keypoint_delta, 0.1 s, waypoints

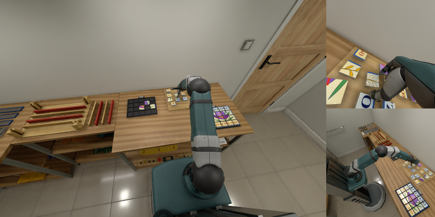R 146 748 791, -8 100 2, 12 -1 99, 34, tips 15 13 124, 15 81 125, 6 44 74. Base. Head -8 51. Camera 796, 0 78 63, 100 0 0

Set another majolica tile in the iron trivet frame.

R547505526515500492515501501t500500500i500499500m500500500 B500500501 E499496
